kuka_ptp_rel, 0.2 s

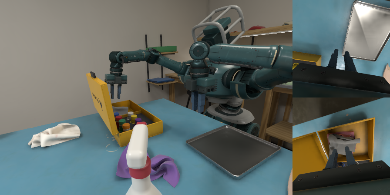R joints 118 11 -123 49 -56 82 116, 626 -135 114, 15 1 -99, -99 -6 -15, 24. L joints 126 56 -105 109 -66 98 -127, 401 252 123, 0 0 -100, -1 100 0, 20. Torso joints 259. Base. Camera 792 669 338, -38 -88 -29, -91 41 -6

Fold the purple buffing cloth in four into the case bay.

R: PTP_REL {A1 3.51, A2 3.46, A3 -0.28, A4 7.91, A5 1.58, A6 1.70, A7 3.15}
L: PTP_REL {A1 -0.05, A2 0.03, A3 -0.03, A4 0.08, A5 -0.05, A6 -0.07, A7 0.03}
